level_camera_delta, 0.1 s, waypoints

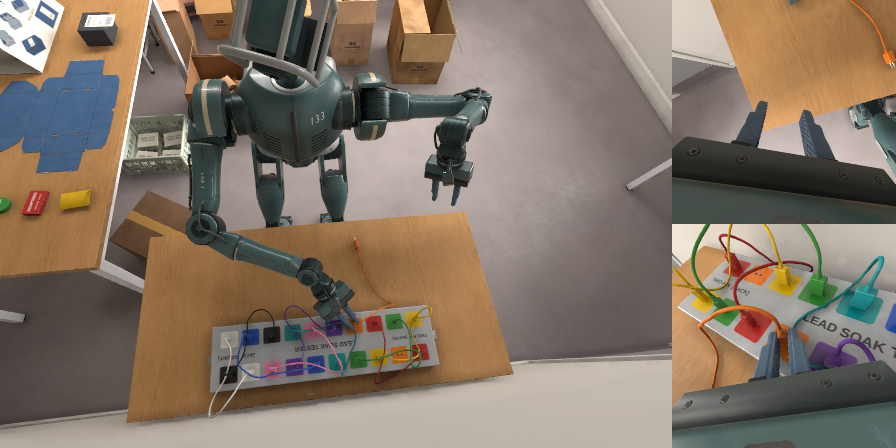R 90 979 123, 59 58 -56, -69 0 -72, 12. L 334 787 435, 17 93 -33, -84 31 44, 42. Base. Camera 1045, 4 91 41, 100 -4 0

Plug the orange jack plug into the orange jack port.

R499499499505501504488 L501502497500500501500 B500500500
